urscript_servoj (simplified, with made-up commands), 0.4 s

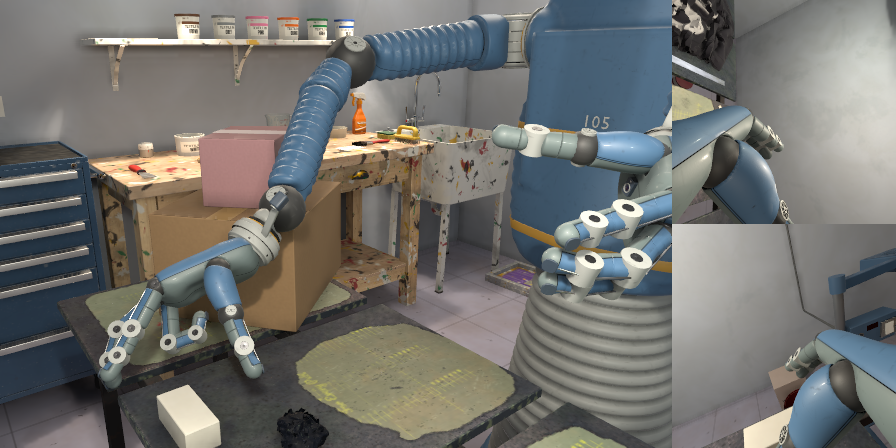R joints 87 17 49 60 23 22 -17, 991 -114 84, 39 59 -71, 84 -55 0, 154, tips 27 -26 193, 40 176 195, 10 180 198, -18 65 99. L joints 132 5 5 133 5 81 105, 728 260 390, 87 -49 8, -48 -78 40, 154, tips 26 17 196, 37 -167 199, 7 -168 200, -22 -169 194. Torso joints 351. Camera 1232 586 524, -57 -77 -30, -80 60 0
right: servoj([1.5271, 0.2956, 0.8622, 1.0495, 0.3967, 0.3870, -0.2953])
right: rq_move(0)
right: set_thumb([0.027, -0.026, 0.193])
right: set_index([0.040, 0.176, 0.195])
right: set_middle([0.010, 0.180, 0.198])
right: set_ring([-0.018, 0.065, 0.099])
left: servoj([2.3013, 0.0851, 0.0816, 2.3148, 0.0873, 1.4165, 1.8358])
left: rq_move(0)
left: set_thumb([0.026, 0.017, 0.196])
left: set_index([0.037, -0.167, 0.199])
left: set_middle([0.007, -0.168, 0.200])
left: set_ring([-0.022, -0.169, 0.194])
set_torso([0.351])

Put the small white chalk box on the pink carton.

right: servoj([1.4626, 0.2390, 0.8662, 0.9361, 0.3876, 0.3492, -0.2877])
right: rq_move(50)
right: set_thumb([0.026, -0.002, 0.198])
right: set_index([0.042, 0.146, 0.200])
right: set_middle([0.011, 0.146, 0.200])
right: set_ring([-0.019, 0.064, 0.107])
